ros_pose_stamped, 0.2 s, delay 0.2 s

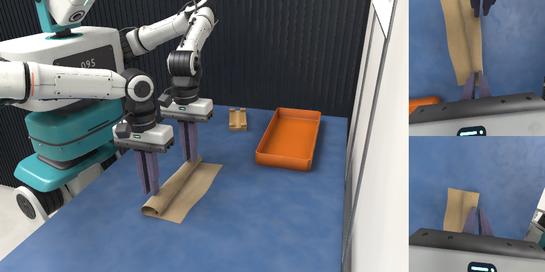R 448 -122 39, 1 -1 -100, -98 -19 0, 10. L 449 42 44, 0 1 -100, -98 -19 0, 10. Base. Camera 939 -599 515, -50 73 -45, 84 54 -5
right_pose: {position: {x: 0.4480, y: -0.1217, z: 0.0390}, orientation: {x: 0.773, y: -0.634, z: 0.005, w: 0.001}}
right_gripper: {position: 0.0101}
left_pose: {position: {x: 0.4494, y: 0.0420, z: 0.0444}, orientation: {x: -0.772, y: 0.635, z: 0.002, w: 0.003}}
left_gripper: {position: 0.0104}
base: {forward: 0.0000, left: 0.0000, turn_left: 0.000}

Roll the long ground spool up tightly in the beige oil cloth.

right_pose: {position: {x: 0.4654, y: -0.1185, z: 0.0359}, orientation: {x: 0.773, y: -0.634, z: 0.003, w: 0.004}}
left_pose: {position: {x: 0.4452, y: 0.0410, z: 0.0339}, orientation: {x: -0.772, y: 0.635, z: 0.002, w: 0.004}}
base: {forward: -0.0001, left: 0.0000, turn_left: 0.000}
